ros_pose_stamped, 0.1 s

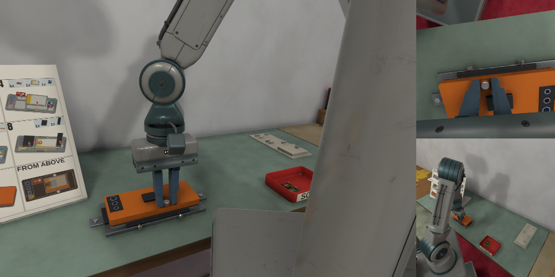R 233 311 42, 0 -1 -100, -45 89 -1, 15. Base. Camera -196 232 325, 94 1 -34, 3 -100 5
pose: {position: {x: 0.2330, y: 0.3111, z: 0.0421}, orientation: {x: 0.230, y: -0.973, z: 0.006, w: 0.002}}
gripper: {position: 0.0155}
base: {forward: 0.0000, left: 0.0000, turn_left: 0.000}

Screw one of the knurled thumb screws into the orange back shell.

pose: {position: {x: 0.2322, y: 0.3108, z: 0.0413}, orientation: {x: 0.272, y: -0.962, z: 0.006, w: 0.001}}
gripper: {position: 0.0075}
base: {forward: -0.0001, left: 0.0000, turn_left: 0.000}
